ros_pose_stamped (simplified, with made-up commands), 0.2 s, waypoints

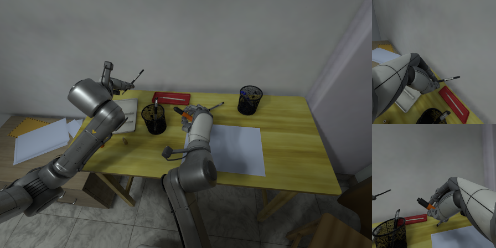R 608 -110 157, 70 50 -51, 71 -43 56, 9, tips 16 33 135, 25 59 135, 5 59 134, -12 69 132. L 694 118 191, 66 -43 -61, -46 -88 11, 0, tips 17 -44 134, 17 -60 135, 7 -49 68, -11 -46 60. Base. Camera 199 -199 627, 61 14 -78, 16 -99 -6
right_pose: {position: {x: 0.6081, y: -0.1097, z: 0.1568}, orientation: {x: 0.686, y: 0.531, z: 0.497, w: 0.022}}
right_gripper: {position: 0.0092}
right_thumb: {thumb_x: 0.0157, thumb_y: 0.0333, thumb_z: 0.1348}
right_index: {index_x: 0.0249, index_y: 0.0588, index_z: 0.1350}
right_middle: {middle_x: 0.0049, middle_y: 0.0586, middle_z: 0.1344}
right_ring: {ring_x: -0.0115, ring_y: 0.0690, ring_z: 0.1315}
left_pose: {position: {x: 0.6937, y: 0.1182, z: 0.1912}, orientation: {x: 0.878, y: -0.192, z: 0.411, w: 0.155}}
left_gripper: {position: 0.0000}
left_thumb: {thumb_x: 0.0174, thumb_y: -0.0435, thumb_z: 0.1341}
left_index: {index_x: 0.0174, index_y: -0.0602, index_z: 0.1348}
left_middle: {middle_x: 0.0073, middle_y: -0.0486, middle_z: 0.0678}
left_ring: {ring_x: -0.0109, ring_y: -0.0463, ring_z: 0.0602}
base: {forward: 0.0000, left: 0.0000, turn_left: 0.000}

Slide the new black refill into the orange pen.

right_pose: {position: {x: 0.6081, y: -0.1100, z: 0.1570}, orientation: {x: 0.686, y: 0.531, z: 0.497, w: 0.022}}
right_gripper: {position: 0.0001}
right_thumb: {thumb_x: 0.0237, thumb_y: 0.0745, thumb_z: 0.1162}
right_index: {index_x: 0.0201, index_y: 0.0344, index_z: 0.1221}
right_middle: {middle_x: 0.0056, middle_y: 0.0461, middle_z: 0.1275}
right_ring: {ring_x: -0.0113, ring_y: 0.0693, ring_z: 0.1315}
left_pose: {position: {x: 0.6891, y: 0.0937, z: 0.2111}, orientation: {x: 0.857, y: -0.272, z: 0.405, w: 0.164}}
left_thumb: {thumb_x: 0.0181, thumb_y: -0.0579, thumb_z: 0.1288}
left_index: {index_x: 0.0197, index_y: -0.0462, index_z: 0.1295}
left_middle: {middle_x: 0.0072, middle_y: -0.0482, middle_z: 0.0677}
left_ring: {ring_x: -0.0109, ring_y: -0.0458, ring_z: 0.0604}
